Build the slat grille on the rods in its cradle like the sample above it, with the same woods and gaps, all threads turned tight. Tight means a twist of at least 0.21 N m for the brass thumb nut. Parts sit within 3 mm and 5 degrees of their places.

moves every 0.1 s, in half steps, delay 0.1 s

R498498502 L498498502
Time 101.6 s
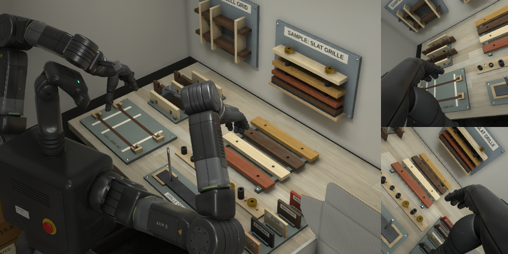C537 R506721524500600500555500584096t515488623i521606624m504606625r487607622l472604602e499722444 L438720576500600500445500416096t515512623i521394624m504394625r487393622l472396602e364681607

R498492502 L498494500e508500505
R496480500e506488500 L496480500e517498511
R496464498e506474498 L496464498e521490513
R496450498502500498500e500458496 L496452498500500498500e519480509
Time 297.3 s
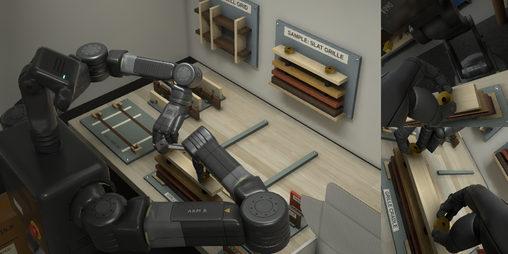C537 R494762536500600500515500599019t519530624i524563624m505566625r490543556l478541551e525709441 L467762571499600500560500580017t517469624i523441624m507434625r490457556l478458551e415713614

Rt501500500i500501500m500499500 Lt501500500i500499500m499500500
R500494496t501499500m500501500 L503496490t500501500m500499500
Rt501499500i500502500m500501500 L503496492t499502500i500498500m500499500
Rt500499500i500502500m500502500 Lt497501500i500498500m501498500
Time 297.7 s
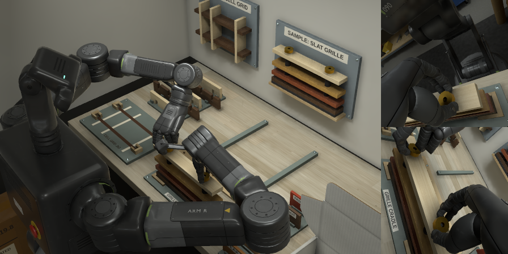C537 R494761536500600500516500599023t519528624i524565625m505567625r490543556l478541551e525709440 L468762570500600500560500580022t520472624i523438624m507433625r490457556l478458551e415713614

Rt500498500i500502500m500503500 Lt497502500i499498500m500497500
Rt498490500i500509500m500508500r500500503l500500502 Lt496508500i500490501m500492500r500500503l501502502
Rt497488500i500514500m500510500r500499504l500499503 Lt495513499i500484500m499490500r500501504l500501503
R498488498i499510500m501507500r500498507l501498506 L498488500t496512499i500485500m499493500r500502507l500502505
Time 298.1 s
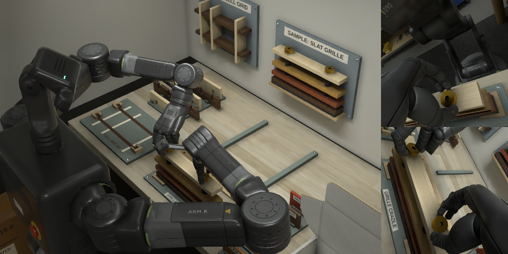C537 R495761536500600500516500599040t518520624i524574625m506575625r490542558l478541553e525709440 L468762570500600500561500580039t516480624i523427625m507425625r490458558l478459553e415713614

R498466498t498496500i499504500 L496466500t498505500i500494500e500476498
R497448488r499501503l500500503 L484448503r500500503
R496438470r500500502l500500502 L468438506t500498501i500502500r500500502l501500502
R495438448t499500500r500500502l500500502 L447438511r500500502
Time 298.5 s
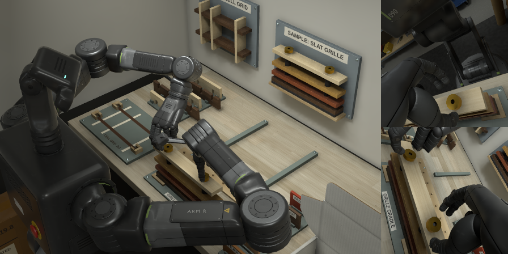C537 R495754534500600500516500599048t516516624i523579625m506578625r490542563l478540557e524706439 L466754570500600500560500580049t515486624i523421625m506422625r490459563l478461557e414709614

R494438433r500499502 L433438514l500500502
R494446433e475482430 L431446514r500500502l500500502
R496458444r500499501 L443458512e451480513
R498472464 L463472510
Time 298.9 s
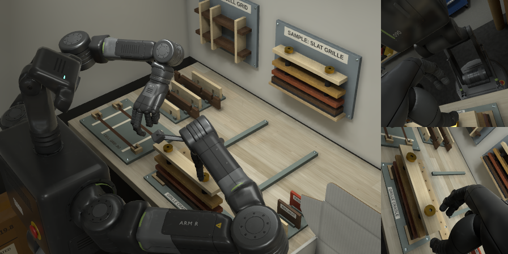C537 R494742520500600500516500599048t515516624i523578625m506578625r490540566l478539559e519701423 L453742573500600500560499580048t515484625i523422625m506422625r490459566l478461559e401704619

R499486484
hold
Lr500501500
hold
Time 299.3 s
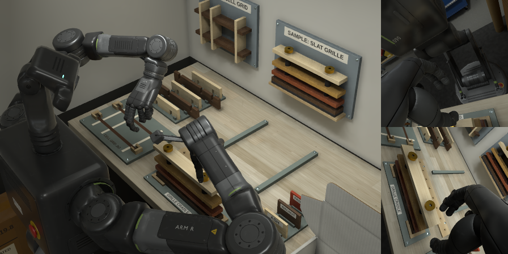C537 R494740518500600500516500599048t515516624i523578625m506578625r490540566l478539559e518701421 L451740574500600500560500580048t515484625i523422625m506422625r490459566l478461560e399703619

hold
L496498500
hold
hold
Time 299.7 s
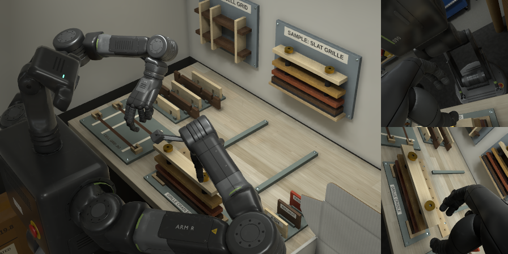C537 R494740518500600500516500599048t515516624i523578625m506578625r490540566l478539559e518701421 L451740574500600500560500580048t515484625i523422625m506422625r490460566l478461560e399703619

hold
hold
hold
hold
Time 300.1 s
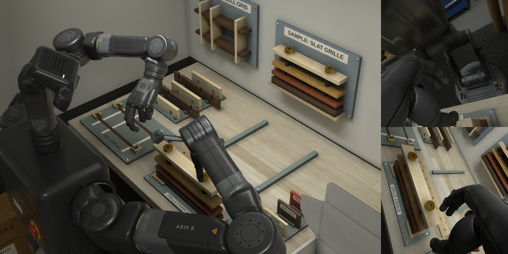C537 R494740518500600500516500599048t515516624i523578625m506578625r490540566l478539559e518701421 L451740574500600500560500580048t515484625i523422625m506422625r490460566l478461560e399703619

hold
hold
hold
hold
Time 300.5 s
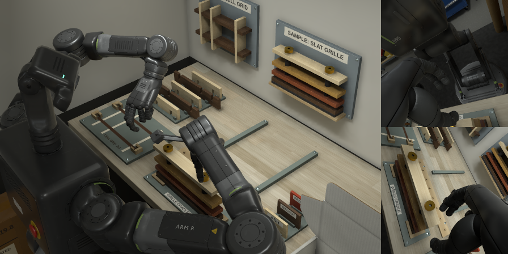C537 R494740518500600500516500599048t515516624i523578625m506578625r490540566l478539559e518701421 L451740574500600500560500580048t515484625i523422625m506422625r490460566l478461560e399703619

done
